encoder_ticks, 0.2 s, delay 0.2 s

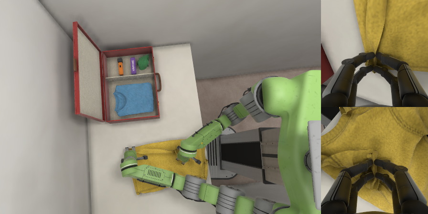R joints -35 -27 38 99 141 131 115, 315 14 31, -2 18 -98, 58 81 13, 0, tips 18 -9 145, 18 7 143, -18 8 145, -18 -8 145. L joints -15 32 7 58 159 104 79, 622 1 22, 12 -25 -96, -11 96 -26, 0, tips 18 9 145, 18 -6 144, -18 -9 146, -18 5 143. Torso joints 748. Base. Camera 444 -34 1257, 1 -19 -98, -100 -1 -1
1648,1739,2482,3169,3654,3543,3357,0,18,-9,145,18,7,143,-18,8,145,-18,-8,145,1881,2408,2124,2711,3862,3234,2952,0,18,9,145,18,-6,144,-18,-9,146,-18,5,143,748,0,0,2048

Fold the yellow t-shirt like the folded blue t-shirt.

1630,1760,2489,3143,3628,3560,3361,0,19,5,138,18,-12,134,-18,-13,134,-18,13,134,1886,2404,2125,2714,3862,3237,2946,0,18,-5,138,18,12,134,-18,12,134,-18,-10,135,748,0,0,2048
